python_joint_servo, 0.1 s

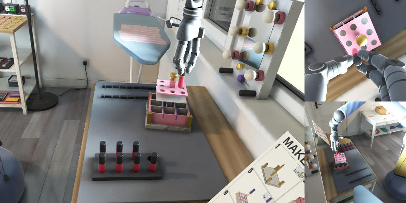R joints -8 125 -28 84 -51 39 87, 524 -945 1011, 7 3 -100, 99 9 7, 6, tips 0 -14 176, 15 14 178, -15 14 177. Torso joints 608. Base. Camera -219 -1343 1337, 71 49 -50, 61 -78 11
arm.servo_j([-0.136, 2.182, -0.485, 1.458, -0.897, 0.689, 1.513])
arm.gripper.move(0.006)
arm.move_thumb(0.000, -0.014, 0.176)
arm.move_index(0.015, 0.014, 0.178)
arm.move_middle(-0.015, 0.014, 0.177)
torso.move(0.608)
base.move(0.000, 0.000, 0.000)

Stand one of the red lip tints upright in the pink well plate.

arm.servo_j([-0.199, 2.175, -0.422, 1.436, -0.887, 0.689, 1.504])
arm.gripper.move(0.000)
arm.move_thumb(0.000, -0.007, 0.173)
arm.move_index(0.015, 0.008, 0.176)
arm.move_middle(-0.015, 0.010, 0.176)
base.move(0.000, 0.000, -0.001)
